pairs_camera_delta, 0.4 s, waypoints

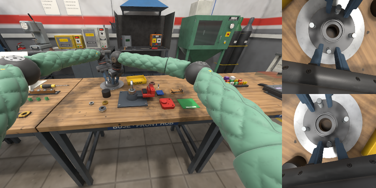R -211 -99 838, -24 70 67, 64 -40 66, 31. L -285 -132 890, 24 91 34, -64 41 -65, 30. Base. Head -6 31. Camera 409, 0 -85 -53

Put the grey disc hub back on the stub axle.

R: position x=+0 y=+0 z=+0 grip=-31 | L: position x=+0 y=-1 z=-1 rotation rx=+0.1 ry=-0.8 rz=+0.1 grip=-27 | base forward=+0 left=+0 turn_left=+0.0
